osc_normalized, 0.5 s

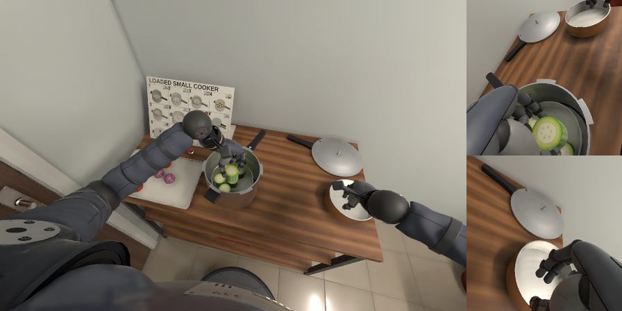R 473 -285 131, 0 0 -100, 96 -26 0, 26, tips 15 27 125, 24 68 125, 7 67 126, -10 40 66, -21 39 59. L 445 113 202, -25 -2 -97, -75 64 18, 26, tips 15 -18 124, 15 -74 125, 6 -45 63, -10 -43 56, -22 -42 51. Base. Camera 123 19 727, 58 16 -80, 26 -96 0

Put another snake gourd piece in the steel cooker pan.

[0.000, 0.000, 0.000, 0.000, 0.000, 0.000, 0.46, 0.000, 0.000, 0.000, 0.000, 0.000, 0.000, 0.000, 0.000, 0.000, 0.000, 0.000, 0.000, 0.000, 0.000, 0.000, 0.039, -0.131, -0.002, -0.010, 0.004, 0.089, 0.77, 0.000, 0.000, 0.000, 0.000, 0.000, 0.000, 0.000, 0.000, 0.000, 0.000, 0.000, 0.000, 0.000, 0.000, 0.000, 0.000, 0.000, 0.000]
